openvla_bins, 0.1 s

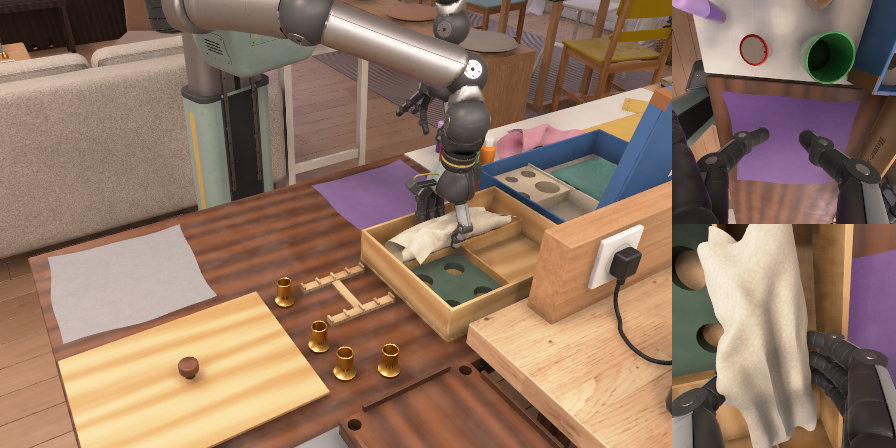R 205 6 1159, -6 76 64, -44 -60 67, 60, tips 0 -46 145, 23 29 147, 0 31 147, -23 33 147. L 222 -212 1377, -8 86 51, 51 47 -72, 30, tips 0 25 144, 23 -102 129, 0 -23 147, -23 -102 129. Base. Camera 1505, 0 -84 -55

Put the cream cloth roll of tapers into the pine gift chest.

128 129 129 128 128 128 91 128 128 128 128 128 128 128 128 128 128 128 128 128 128 128 128 128 128 61 128 128 128 128 128 128 128 128 128 128 128 128 128 128 128
